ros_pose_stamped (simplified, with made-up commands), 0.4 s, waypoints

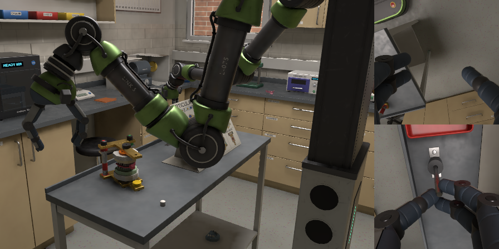R 711 -402 149, -1 0 -100, -100 -1 1, 0, tips 0 -6 145, 12 11 147, -12 4 145. L 388 458 333, 0 0 -100, 40 91 0, 60, tips 0 39 145, 12 -38 146, -12 -38 147. Base. Camera -229 887 590, 52 -80 -29, -83 -55 2
right_pose: {position: {x: 0.7106, y: -0.4018, z: 0.1492}, orientation: {x: 0.710, y: -0.704, z: -0.005, w: 0.006}}
right_gripper: {position: 0.0000}
right_thumb: {thumb_x: 0.0000, thumb_y: -0.0056, thumb_z: 0.1453}
right_index: {index_x: 0.0115, index_y: 0.0106, index_z: 0.1472}
right_middle: {middle_x: -0.0115, middle_y: 0.0041, middle_z: 0.1449}
left_pose: {position: {x: 0.3876, y: 0.4580, z: 0.3332}, orientation: {x: -0.206, y: -0.978, z: -0.002, w: 0.000}}
left_gripper: {position: 0.0598}
left_thumb: {thumb_x: 0.0000, thumb_y: 0.0391, thumb_z: 0.1453}
left_index: {index_x: 0.0115, index_y: -0.0379, index_z: 0.1463}
left_middle: {middle_x: -0.0115, middle_y: -0.0378, middle_z: 0.1468}
base: {forward: 0.0000, left: 0.0000, turn_left: 0.000}

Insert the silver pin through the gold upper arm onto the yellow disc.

right_pose: {position: {x: 0.7058, y: -0.3891, z: 0.1843}, orientation: {x: 0.722, y: -0.691, z: -0.005, w: 0.006}}
right_thumb: {thumb_x: 0.0000, thumb_y: 0.0015, thumb_z: 0.1421}
right_index: {index_x: 0.0115, index_y: 0.0001, index_z: 0.1433}
right_middle: {middle_x: -0.0115, middle_y: 0.0018, middle_z: 0.1437}
left_pose: {position: {x: 0.3877, y: 0.4580, z: 0.3332}, orientation: {x: -0.206, y: -0.978, z: -0.002, w: 0.000}}
left_gripper: {position: 0.0603}
left_thumb: {thumb_x: 0.0000, thumb_y: 0.0394, thumb_z: 0.1453}
left_index: {index_x: 0.0115, index_y: -0.0382, index_z: 0.1463}
left_middle: {middle_x: -0.0115, middle_y: -0.0373, middle_z: 0.1468}
